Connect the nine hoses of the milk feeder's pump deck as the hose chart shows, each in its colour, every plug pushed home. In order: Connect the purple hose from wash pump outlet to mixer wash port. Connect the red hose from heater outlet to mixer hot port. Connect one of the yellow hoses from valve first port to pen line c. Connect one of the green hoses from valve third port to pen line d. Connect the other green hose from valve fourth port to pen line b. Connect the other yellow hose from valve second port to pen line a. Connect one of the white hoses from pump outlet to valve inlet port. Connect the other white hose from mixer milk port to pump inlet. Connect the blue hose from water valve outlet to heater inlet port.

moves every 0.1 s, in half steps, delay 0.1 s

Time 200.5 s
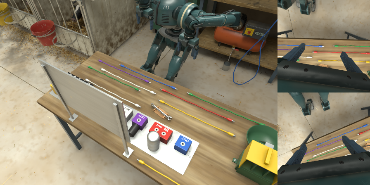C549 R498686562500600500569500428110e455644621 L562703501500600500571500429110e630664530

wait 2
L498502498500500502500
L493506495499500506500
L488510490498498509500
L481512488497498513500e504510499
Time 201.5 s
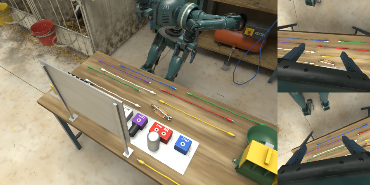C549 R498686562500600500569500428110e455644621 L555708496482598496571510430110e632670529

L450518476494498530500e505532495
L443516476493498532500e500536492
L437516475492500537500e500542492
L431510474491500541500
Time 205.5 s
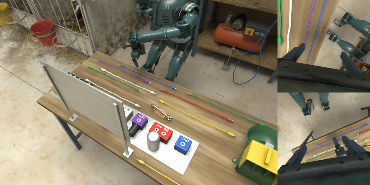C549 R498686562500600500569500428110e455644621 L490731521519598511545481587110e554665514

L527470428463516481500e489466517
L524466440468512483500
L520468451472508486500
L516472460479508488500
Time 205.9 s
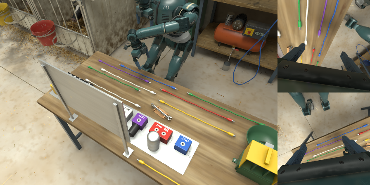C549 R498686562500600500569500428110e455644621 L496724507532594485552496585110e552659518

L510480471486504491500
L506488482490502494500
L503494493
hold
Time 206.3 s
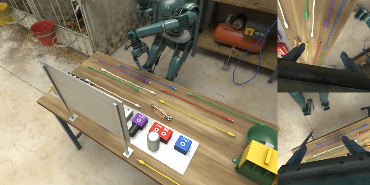C549 R498686562500600500569500428110e455644621 L498721503536591477554500584110e552657519

hold
R496502501500502500460 L500502502500500500460
R480514500500508502460 L500506502500500500460
R459526499499516506460 L498512500500500500460
R436538500498526511460 L498516500500500500460
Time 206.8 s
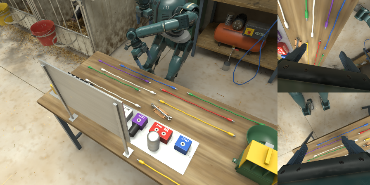C549 R495688562499600500566501425097e453645622 L498721503536591477554500584093e552658518

R422548501499532513460 L498520502500500500460
R416552502499534513460 L498522502500500500460
R414554500499536513460 L497522503500500500460
R412554501499536513465 L497522503
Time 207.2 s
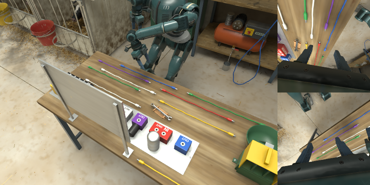C549 R478699562490599500546505411061e446648627 L497726503536590477554500584057e551660518

R415554502499534513500e481512514 L498522500
R415554502499536513500 L498522500
R413552503499536513500 L498522502
R413552503499534513500 L498522502
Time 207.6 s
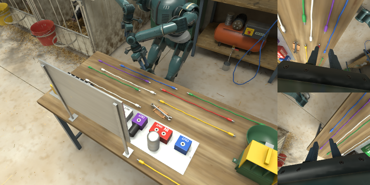C549 R459711562481598504520507402030e442652630 L497731504536590477554500584031e549662518

R415554502499534515500 L496522501
R415552502499536515500 L498522500
R415554502499536513500 L498522502
R415552502499534513500 L498522502
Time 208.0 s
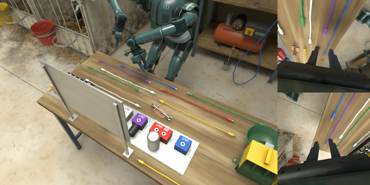C549 R443721563474596508495508400030e439656629 L496735504536590477554500584031e548664517

R415554502499534515500 L497522503
R416554502499536515500 L498522500500500502500
R419552503499536513500 L498522500
R423548503499532513500 L498520502
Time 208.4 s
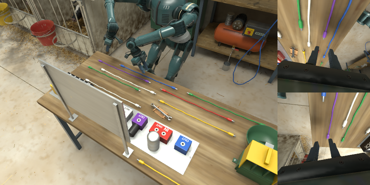C549 R422735563468593517465505407030e438666625 L496740504535591477554500584031e547667517

R431544503498528511500 L498518502
R445534502498522509500 L498516500
R461524500497516507500 L498510500
R482510500499508504500
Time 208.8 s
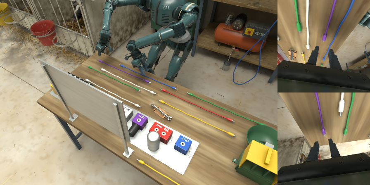C549 R408744564466591523446501416030e438673622 L495744505535591477554500584031e546669517

R496502501 L500502500
hold
L500500500
R498502500 L500502500
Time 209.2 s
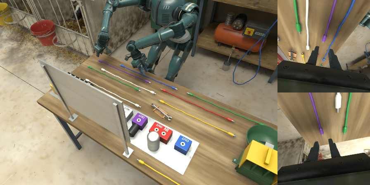C549 R406744564465591523445500417030e438674621 L495744505535591477554500584031e546669517

R497520505 L503518497500502500500
R496540509 L507538494
R494552510500502500500 L507552492e493524497
R494556510e499524496 L507556492e489526498
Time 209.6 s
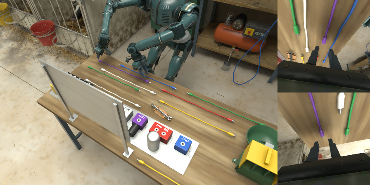C549 R406750565465591523444500417030e437676622 L496750504535591477555500584031e546671516

R497550507 L505550495e490522500
R501542504 L503542497500500500500e492522500
R500536502 L502536500
R498530500 L500530500
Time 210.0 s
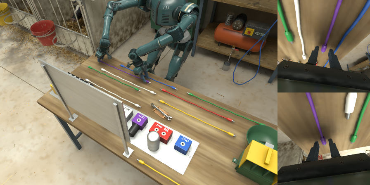C549 R405762566465591524444500417030e437682621 L497762503535591477555500584031e544677516

R500516500 L500518500
R500506500
hold
hold
R500502500500500500470 L500502500502500500470
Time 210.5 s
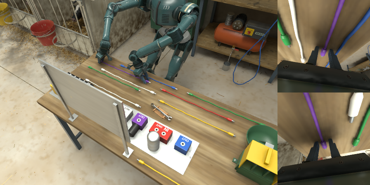C549 R405764566465591524444500417030e438684620 L497764503535591477555500584031e544678516

hold
L500502500
hold
hold
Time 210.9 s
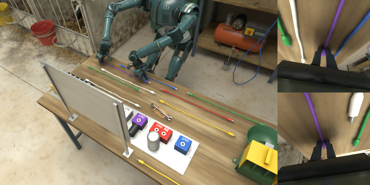C549 R405764566465591524444500417014e438684620 L497764503535591477555500584014e544678516

hold
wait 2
R500490498493500497500 L498490500500500508500
R500478498484502493500 L498478500500500516500
R502464498476502491500 L496462501499500525500
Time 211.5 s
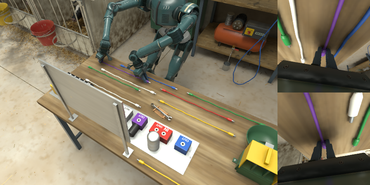C549 R405762566466592521444498417014e436681623 L497762503531592477555502584014e547676515

R502456498471504490500 L496456501501498531500
R501452496469504488500 L491454498499498535500
R503452493466506487500 L487454497500498537500
R504456491466508487500 L485456495502498536500
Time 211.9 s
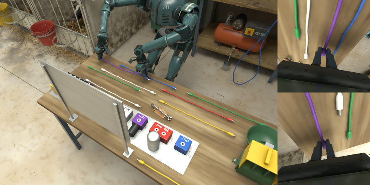C549 R405753565474597500441484421014e429675637 L495753503509597476552516584014e561670511

R502458491466510487500 L482458494501496534500
R502462489466510487500 L478462493501496534500
R501462487468510486500 L476464491501496534500
R503466487469512488500 L475466489503496532500e538498496
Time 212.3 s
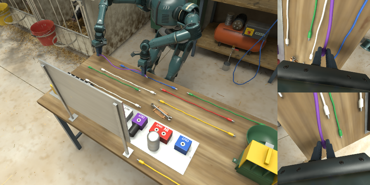C549 R406744563483596477433472432014e426673649 L491744501484596476543528585014e573669509

R503468487469516488500 L475468489503494532500e538496498
R501470485471516488500 L473470490503494534500
R501474485471516488500 L471474490505492532500
R504476483471516488500 L469476490507492531500
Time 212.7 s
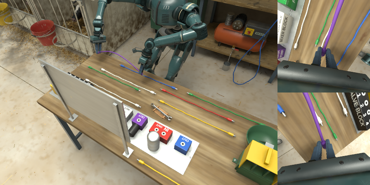C549 R406736560488590457423464447014e424674657 L486736498461589477531536588014e580669509

R504478483471518488500e498500527 L469478490507492531500
R504478483471520488500 L471478490506490529500
R504478483473520488500 L470478492506490529500
R504482483473520488500 L468482493508490529500
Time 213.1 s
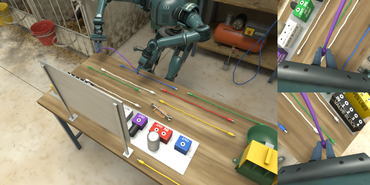C549 R407731556488579440413462468014e424675662 L479731496444579478516537591014e584672508

R504484481473520488500 L468484493510490528500
R505486478475520487500 L470484494510488528500
R505486478475522487500 L470486494510486526500
R506488480474522485500 L469488497512486526500
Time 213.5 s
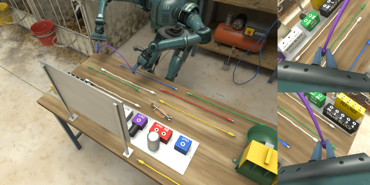C549 R408728552485569429407466486014e424676664 L473728495431569478503534594014e584675507

R506490480476522485500 L469490499514488526500
R507492478476522485500 L469492499513486524500
R511492475476522485500 L471492498513484524500
R509494477476524483500 L472492502515484523500e491526498
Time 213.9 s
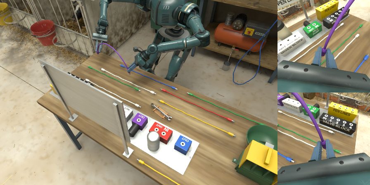C549 R410726547479556420403478510014e423682664 L465726494421556475485522596014e583682507

R510494479478524482500e497542495 L472494504517484523500
R508496480480522484500 L472494504517484521500
R508496482481518486500 L479496505514486519500
R507500486485514487500 L484498503511490514500
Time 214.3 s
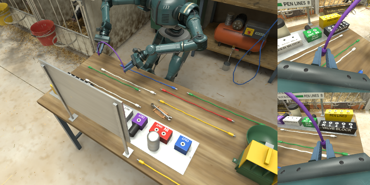C549 R412724543472547416404491527014e423688663 L460724495416546472473509596014e580687506

R504498491490512492500 L488498503508492508500
R501498496495506495500 L494498501505496505500
R500500498498502498500
hold
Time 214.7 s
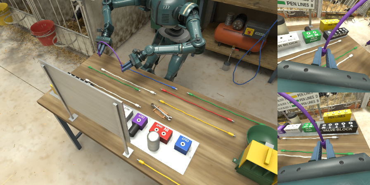C549 R413724541468542415406500535014e423694662 L458724495414542470467500594014e579692506

hold
hold
B501503502
B504508505
B507514508
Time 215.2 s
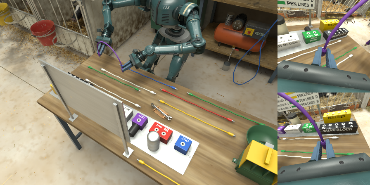C549 R413724540468541415406500535014e423695659 L459724494414542470467500594014e580692505

R502500498 B509519511
B511523514
L500500500 B513528516
B515531518
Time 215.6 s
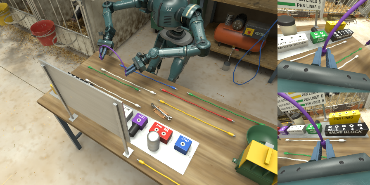C549 R420724525471542414405500532014e426694644 L467724481415542467463500593014e589692496

B516533520
B517535521
B517536521
B517536521
